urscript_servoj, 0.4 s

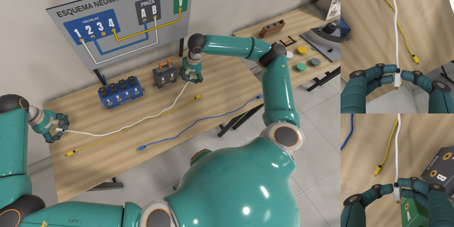R joints 110 65 -70 99 99 -94 29, 521 -182 103, 1 0 -100, 87 49 1, 9, tips 0 -15 129, 12 9 130, -12 13 130. L joints 112 86 -80 74 103 -94 -25, 556 448 132, 1 0 -100, -78 63 -1, 9, tips 0 15 129, 12 -9 131, -12 -14 131. Torso joints 404. Base. Camera 142 151 768, 36 -21 -91, -50 -87 0
servoj([1.9206, 1.1427, -1.2204, 1.7230, 1.7251, -1.6465, 0.5093]) # right
rq_move(237) # right
set_thumb([0.000, -0.015, 0.129]) # right
set_index([0.012, 0.009, 0.130]) # right
set_middle([-0.012, 0.013, 0.130]) # right
servoj([1.9539, 1.4961, -1.3991, 1.2971, 1.7938, -1.6403, -0.4311]) # left
rq_move(237) # left
set_thumb([0.000, 0.015, 0.129]) # left
set_index([0.012, -0.009, 0.131]) # left
set_middle([-0.012, -0.014, 0.131]) # left
set_torso([0.404])
set_base([0.000, 0.000, 0.0000])

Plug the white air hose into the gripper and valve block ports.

servoj([1.9649, 1.0788, -1.1856, 1.6987, 1.7517, -1.7108, 0.2791]) # right
rq_move(255) # right
set_thumb([0.000, -0.001, 0.120]) # right
set_index([0.012, -0.004, 0.123]) # right
set_middle([-0.012, 0.002, 0.124]) # right
servoj([1.9480, 1.4481, -1.3438, 1.4949, 1.7943, -1.6332, -0.4697]) # left
rq_move(255) # left
set_thumb([0.000, 0.008, 0.125]) # left
set_index([0.012, -0.002, 0.127]) # left
set_middle([-0.012, -0.008, 0.127]) # left
